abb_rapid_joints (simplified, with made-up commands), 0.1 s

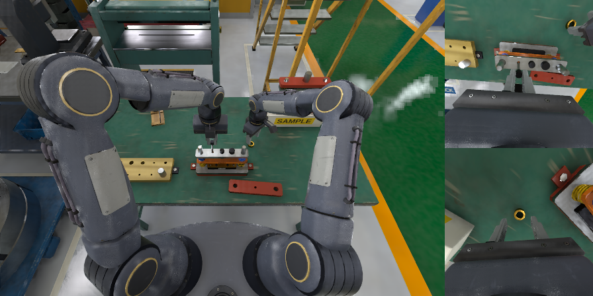R joints 1 60 11 75 -38 53 -15, 574 -143 60, 0 0 -100, -71 71 0, 51. L joints -25 39 1 96 -23 57 40, 453 39 200, 0 0 -100, 0 -100 0, 13. Torso joints 584. Base. Head 0 56. Camera 45 0 766, 56 0 -83, 0 -100 0
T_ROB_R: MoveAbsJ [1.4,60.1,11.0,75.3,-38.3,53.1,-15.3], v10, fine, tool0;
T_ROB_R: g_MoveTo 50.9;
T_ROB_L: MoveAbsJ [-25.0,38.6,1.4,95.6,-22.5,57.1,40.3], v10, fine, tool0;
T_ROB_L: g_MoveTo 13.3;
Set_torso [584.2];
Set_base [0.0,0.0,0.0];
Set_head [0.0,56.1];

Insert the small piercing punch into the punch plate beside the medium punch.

T_ROB_L: MoveAbsJ [-24.8,39.5,1.1,96.0,-22.8,55.8,40.4], v50, fine, tool0;
T_ROB_L: g_MoveTo 0.0;
Set_base [0.2,-0.1,0.0];
